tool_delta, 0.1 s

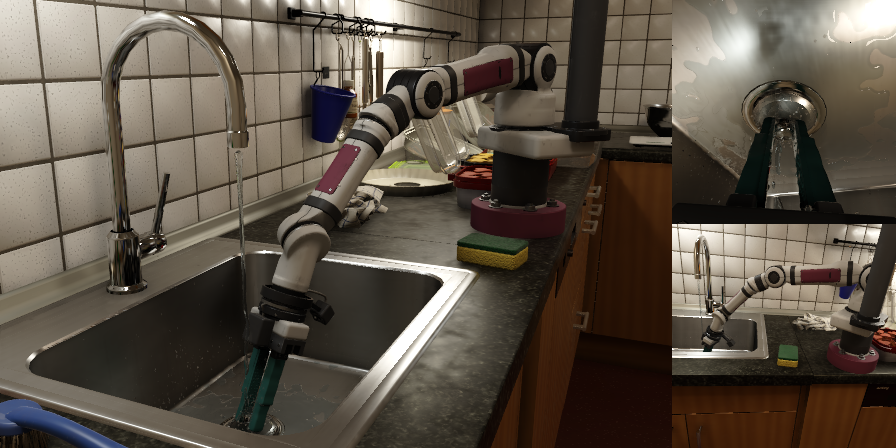R -114 452 752, -29 92 -26, 67 0 -74, 19. Camera 1164, 0 25 97, 100 0 0

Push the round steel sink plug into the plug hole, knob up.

R503500505500501499482
